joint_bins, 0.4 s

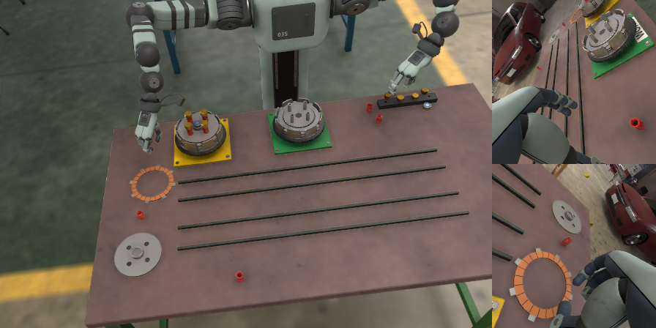R joints 144 75 40 98 65 14 -46, 487 -482 111, -1 -1 -100, 90 -45 0, 14, tips 14 21 91, 14 58 92, 5 37 62, -8 34 56. L joints 154 71 40 112 56 -35 -101, 421 292 169, 0 -2 -100, -48 88 -2, 75, tips 13 5 104, 20 -83 105, 5 -83 105, -8 -34 55. Torso joints 661. Base. Camera 1365 -197 1052, -63 -1 -78, 9 99 -9

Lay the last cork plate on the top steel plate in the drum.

131 130 129 132 132 130 130 43 128 128 128 128 128 128 128 128 128 128 128 128 131 131 127 129 131 128 126 236 128 128 128 128 128 128 128 128 128 128 128 128 128 130 126 128
